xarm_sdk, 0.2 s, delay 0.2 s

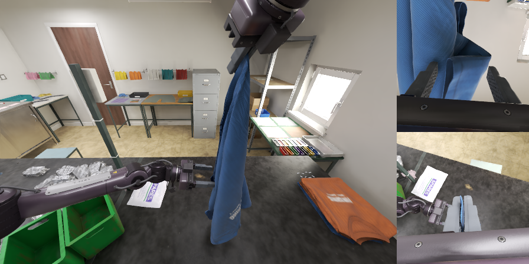R 484 -83 794, 63 23 -74, 40 -92 5, 3. L 499 -47 400, 5 -98 -18, 100 6 -1, 70. Base. Head 0 32. Camera 146 0 830, 85 0 -53, 0 -100 0
right.set_servo_cartesian([484.2, -82.9, 794.4, 176.1, -42.2, 26.1])
right.set_gripper_position(25)
left.set_servo_cartesian([498.9, -47.4, 399.8, -178.1, 79.9, 95.2])
left.set_gripper_position(541)
base.move(0.0, 0.0, 0.0)
head.move(0.1, 32.1)

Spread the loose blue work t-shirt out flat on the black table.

right.set_servo_cartesian([484.0, -82.4, 794.7, 176.0, -42.1, 26.3])
right.set_gripper_position(0)
left.set_servo_cartesian([499.1, -46.9, 400.0, -178.3, 79.9, 95.0])
head.move(0.1, 32.2)
